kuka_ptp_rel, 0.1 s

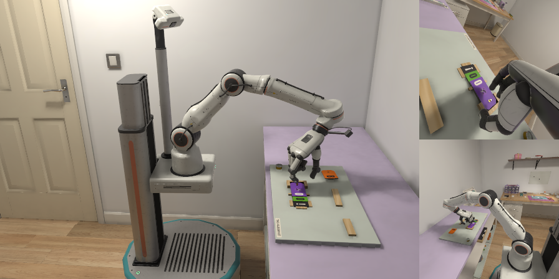R joints 14 36 73 -67 121 97, 576 -246 63, 0 -1 -100, -87 -49 1, 37, tips 21 26 166, 21 107 168, 9 63 102, -14 57 91, -31 55 82. Torso joints 352. Base. Camera 324 -1571 770, -9 92 -37, 100 8 -3

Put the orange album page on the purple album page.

PTP_REL {A1 -1.36, A2 -2.13, A3 3.25, A4 0.36, A5 -5.83, A6 -1.29}
GRIP(37.6)
SET_ring({ring_x 0.0, ring_y -0.1, ring_z 1.6})
